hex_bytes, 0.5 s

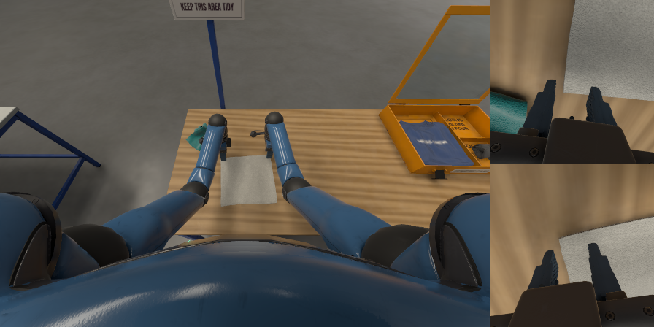R 127 741 493, 1 100 -9, 5 -9 -99, 40. L -116 740 480, 0 100 -8, 5 -8 -100, 40. Base. Head 0 60. Camera 788, 0 87 50, 100 0 0

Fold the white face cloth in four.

7E07E08AF8008027E393B7F37FC8BF7EA8027D1929800800800800800
